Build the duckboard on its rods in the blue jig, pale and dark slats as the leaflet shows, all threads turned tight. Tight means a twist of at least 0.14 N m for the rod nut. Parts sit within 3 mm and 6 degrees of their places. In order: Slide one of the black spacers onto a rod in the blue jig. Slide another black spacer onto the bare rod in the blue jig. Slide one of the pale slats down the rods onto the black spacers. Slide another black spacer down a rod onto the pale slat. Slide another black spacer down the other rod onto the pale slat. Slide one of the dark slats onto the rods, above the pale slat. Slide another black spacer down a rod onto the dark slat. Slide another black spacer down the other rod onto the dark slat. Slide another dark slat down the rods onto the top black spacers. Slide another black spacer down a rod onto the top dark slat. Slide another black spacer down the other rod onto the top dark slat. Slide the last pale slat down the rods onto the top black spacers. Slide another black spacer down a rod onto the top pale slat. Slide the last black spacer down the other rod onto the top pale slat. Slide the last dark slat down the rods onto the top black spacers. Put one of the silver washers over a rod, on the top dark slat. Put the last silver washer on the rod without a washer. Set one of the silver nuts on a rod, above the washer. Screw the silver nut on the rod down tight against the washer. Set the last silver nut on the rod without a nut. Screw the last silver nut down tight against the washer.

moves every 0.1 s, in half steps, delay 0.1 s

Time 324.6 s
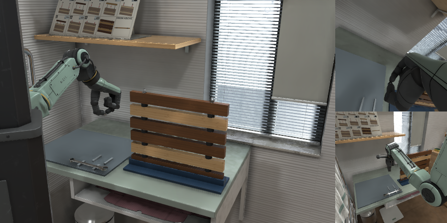C518 R443599549499600500566500575001t522540629i525567632m508554577r487551569e399571449

R560414488500476500500
R563418480500478500500
R565420476500478500500
R565422476500478500500
R568436470499478501500
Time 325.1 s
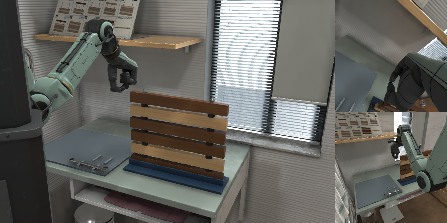C518 R459578545500600500549500587001t522540629i525567632m508554577r487551569e408568456

R570454463499480501500
R573480455500484500500
R573502449500486500500
R560512456499490501500
R544510468499494499500
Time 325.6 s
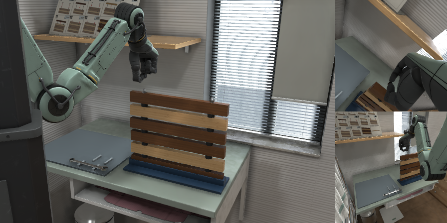C518 R480569532500600500532500595001t522540629i525567632m508554577r487551569e424564457

R523506484499496499500
R506502495
hold
hold
R488504505
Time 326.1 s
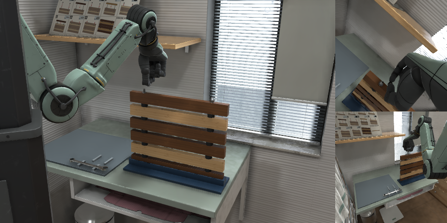C518 R484570529500600500529500596001t522540629i525567632m508554577r487551569e425563456

R478510509
R477512507
R483510505
R491510502
R499510501
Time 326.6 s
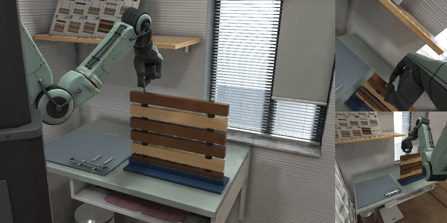C518 R480572531500600500530500596001t522540629i525567632m508554577r487551569e422565456

R500510500
R500510500
R500510500
R500508500
R500506500
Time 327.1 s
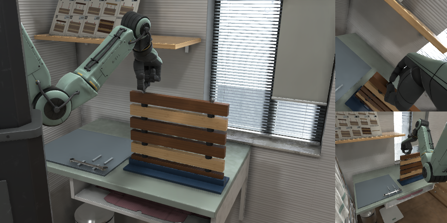C518 R480575531500600500530500596001t522540629i525567632m508554577r487551569e421565455

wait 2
Rt500501499i500499499m500500501r500500501
Rt500497500i501504500m500500503r500499502
Rt499497500i502505500m500500504r500499503
Rt495497500i505503500r500499503
Rt491500500i507499500m500500503r500500503
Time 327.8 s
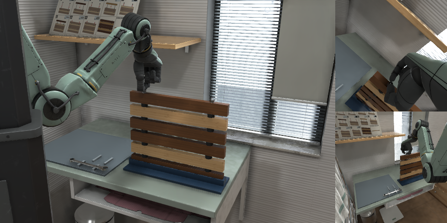C518 R480576531500600500530500596004t522538629i526570631m508554580r487550571e421565455

Rt490503500i508496500
Rt493505500i505495500m500500502r500500502
Rt499506500i501495500
Rt503506500i497494499m500500501
Rt506506499i496493498m500500501r500500501
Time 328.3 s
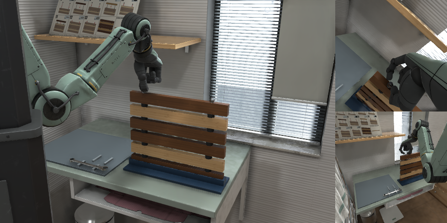C518 R480576531500600500529500596000t511542629i535565631m508554584r487550575e421565455

Ri497496498
Ri497497498m500500501r500500501
Rt506503498
Rt507503498i496497498m500500501r500500501
Rt508503498i496497498
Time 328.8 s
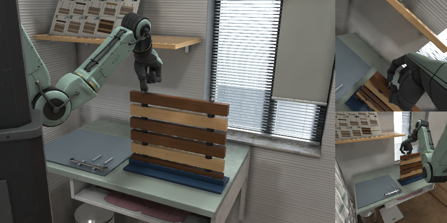C518 R480576531500600500530500596000t513542630i532564632m508553585r487550576e421565455

Rt508504497i496497497
Ri496497497
R497500500t506505497
Ri499496498
Rt502499500i499501500
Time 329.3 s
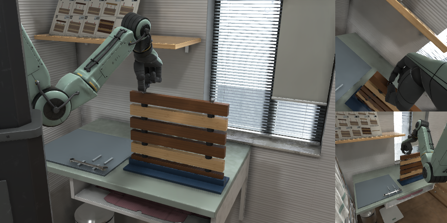C518 R480576531500600500529500596000t521541629i525567632m508553585r487550576e421565455

Rt501497500i499504500
Rt501496500
Rt497497500i503503500
Rt492499500i507500499
Rt489503500i510497499
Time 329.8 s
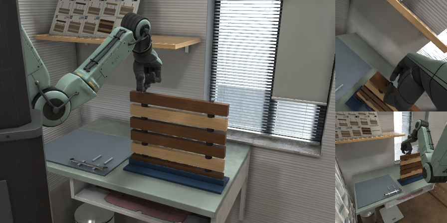C518 R479576531500600500529500596006t522537629i525570632m508553585r487550576e421565455

Rt490504500i508496500
Rt496505500i503495500
R500500500t502506499i499494499
Rt505507499i496493498
Rt506505499i496495498
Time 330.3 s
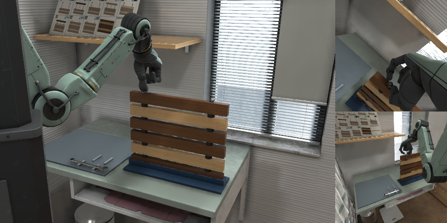C518 R480576531500600500529500596000t511542629i534565631m508553585r487550576e421565455

hold
Ri497497498
Rt504502499i497497498
Rt505502499i496497498
Rt506501499i496497498
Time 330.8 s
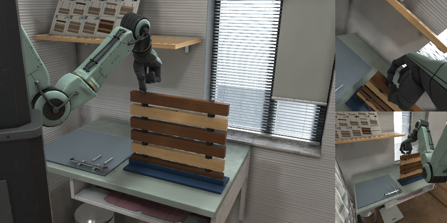C518 R479576531500600500529500596000t516544629i531564632m508553585r487550576e420565455

Rt505502498i496497497
Rt505502498i497497498
hold
Rt502498500i499502500
Rt501496500i499505500
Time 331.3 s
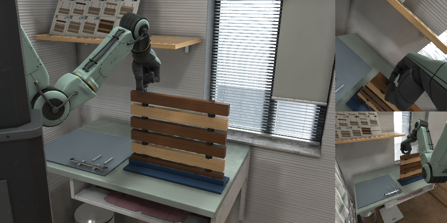C518 R478576532500600500529500596000t523542629i525565631m508553585r487550576e420566455

Rt500495500i499507500
Rt498497500i501504500
Rt494499500i505501500
Rt490501500i509497500
Rt489504500i509495500
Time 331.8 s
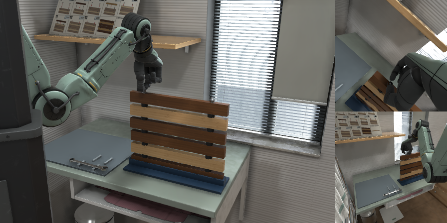C518 R480576531500600500530500596005t519537629i528571631m508553585r487550576e421565455

Rt493505500i505495500
Rt499506499i500495499
Rt504506499i497494499
Rt505506499i495493498
Rt505504500i497496499
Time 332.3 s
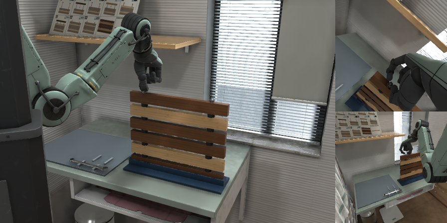C518 R480576531500600500530500596000t512544629i534563631m508553585r487550576e421565455

Rt505503499i497497498
Rt506503499i497497498
Rt507503498
Rt507503498i496497498
Rt507504497i496497497
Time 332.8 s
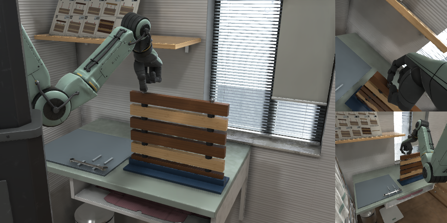C518 R480576531500600500529500596000t516542630i530564632m508553585r487550576e421565455

Rt507504497i496497497
Rt506504498
hold
Rt502499500i499502500
Rt501497499i499505499
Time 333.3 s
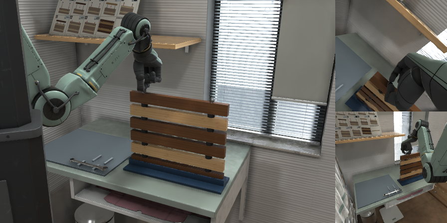C518 R480576531500600500529500596001t522540629i525566632m508553585r487550576e421565455

R500502500
Rt496497500i503503500
Rt491500500i508499500
Rt488503500i510496500
Rt491505500i507495500
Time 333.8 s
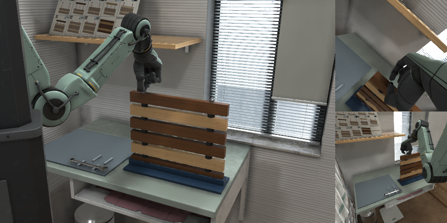C518 R480576531500600500529500596005t517538629i530570631m508553585r487550576e421565455

Rt497505500i502495500
Rt503506500i498494499
Rt505507499i496493498
Rt506505499
Ri497497499
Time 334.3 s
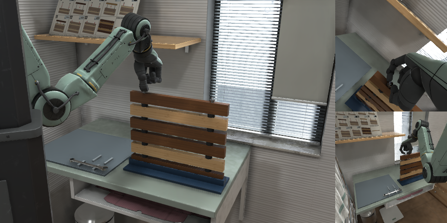C518 R480576531500600500530500596000t512544629i533563631m508553585r487550576e421565455

Rt506503498
Rt507503498i496497498
Rt507503498i496498498
Rt508504497i496498497
Ri497497497
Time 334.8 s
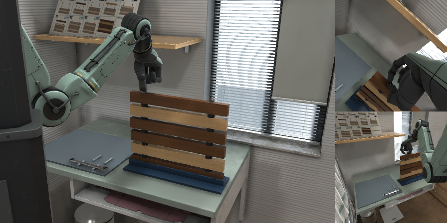C518 R480576531500600500529500596000t517541630i529565632m508553585r487550576e421565455

Rt506504498i497496498
Rt505504498i498496498
Rt503499500i499501500
Rt502497499i500504499
Ri500505499
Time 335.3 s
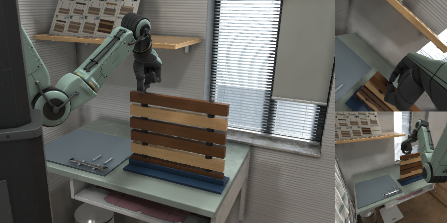C518 R480576531500600500529500596001t523540629i525567632m508553585r487550576e421565455

Rt497497500i501504500
Rt493499500i506500500
R500500500t489502500i509497500
Rt490504500i509495500
Rt494505500i504495500
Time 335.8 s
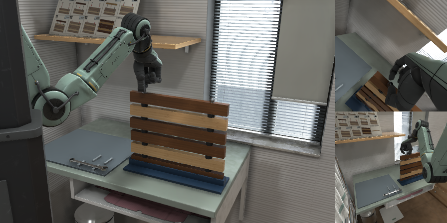C518 R480576531500600500529500596005t516538629i531570631m508553585r487550576e420565455

Rt500506500i499494499
Rt504507499i496493498
Rt505506499i496494498
Rt506504499
Rt506503499i497497499
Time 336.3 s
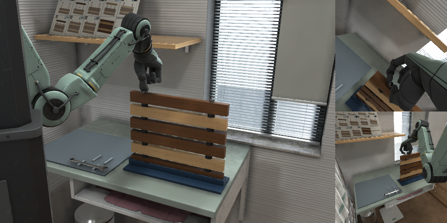C518 R480576531500600500529500596000t512544629i533563631m508553585r487550576e421565455

Rt507503498i497498498
Rt507503498i496498498
Rt507504497i496498497
Rt507504498i496497498
Rt507504498i497496498
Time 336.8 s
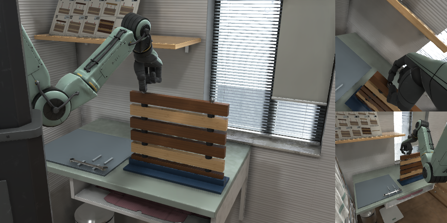C518 R480576531500600500529500596000t517541630i529565632m508553585r487550576e421565455

Ri498496498
hold
Rt502498499i499502499
Rt501497499i499505499
Rt500497500i501505500
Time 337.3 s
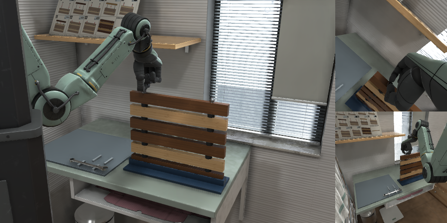C518 R480576531500600500529500596001t523540629i525567631m508553585r487550576e420565455

Rt495498500i504502500
Rt490500500i508498500
Rt489503500i510495500
Rt492504500i506495500
Rt498506500i501495499
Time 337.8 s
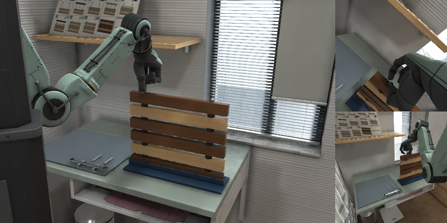C518 R480576531500600500529500596004t514538629i533569632m508553585r487550576e420566455

Rt503507499i497494498
Rt506507499i496493498
Rt506504499i497496499
Ri497497499
Rt506503498
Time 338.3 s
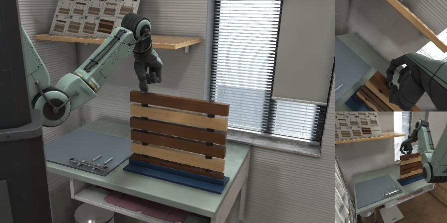C518 R480576531500600500530500596000t513543630i533563632m508553585r487550576e421565455

Rt506504498i496498498
Rt507504498i496498498
Rt507504497i495498497
Rt507504497
Rt506504497i498496497
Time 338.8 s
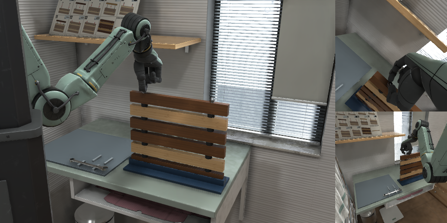C518 R480576531500600500529500596000t518541630i528566632m508553585r487550576e421565455

R500502500
Rt502499500i499501500
Rt502497500i499504500
Rt501497500i499505500
Rt497497500i503504500
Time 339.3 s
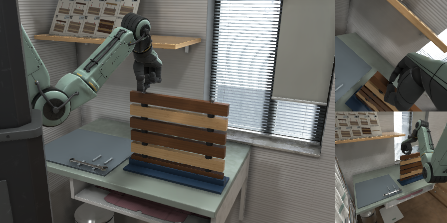C518 R480576531500600500529500596002t523539629i525568632m508553585r487550576e420565455

Rt492500500i507500500
Rt489503500i510496500
Rt490504500i508495500
Rt496505500i503495500
R500500500t501506500i498494499
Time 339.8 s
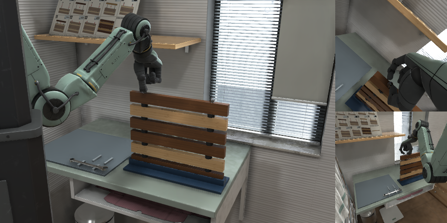C518 R480576531500600500529500596002t512540629i534568632m508553585r487550576e420566455

Rt505507499i496493498
Rt506505499i496495498
hold
Rt506503498i497497498
Rt506503498i497497498
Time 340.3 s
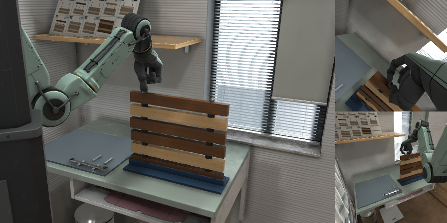C518 R480576531500600500529500596000t513543630i532563632m508553585r487550576e421565455

Rt507503498i496497498
Rt507504497i496497497
Rt507504497i496497497
Rt506505497i497497497
Rt505504498
